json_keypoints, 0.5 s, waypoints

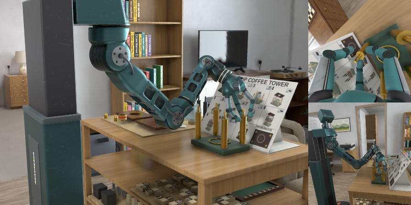R 610 -56 962, 25 -28 -93, -42 83 -36, 36, tips 0 -26 153, 23 13 152, -23 13 152. Base. Camera -429 -1109 1273, 51 84 -18, 86 -52 -1
{"arm": {"points": [580.8, -22.9, 1073.4, 622.2, -79.8, 972.1, 598.5, -32.9, 951.8], "thumb": [0.0, -26.0, 152.5], "index": [23.2, 13.4, 152.5], "middle": [-23.1, 13.3, 151.9]}, "base": [0.0, 0.0, 0.000]}

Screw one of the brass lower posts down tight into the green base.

{"arm": {"points": [580.8, -22.8, 1205.5, 622.2, -79.8, 1104.3, 598.6, -32.8, 1083.9], "thumb": [0.0, -26.1, 152.5], "index": [23.0, 13.9, 152.4], "middle": [-22.8, 13.6, 152.0]}}
